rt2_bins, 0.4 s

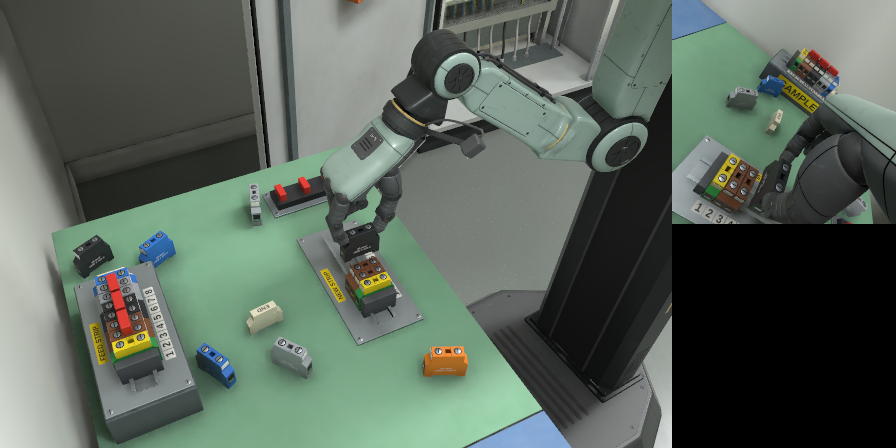R 519 -57 119, 0 0 -100, 100 -8 0, 23, tips 20 27 149, 20 84 150, 8 54 76, -14 52 67. Base. Camera 867 487 794, -34 -61 -72, -87 49 0

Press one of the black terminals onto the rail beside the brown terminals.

0 134 129 94 130 147 128 238 128 129 128 128 126 128 128 128 128 128 128 128 128 128 128
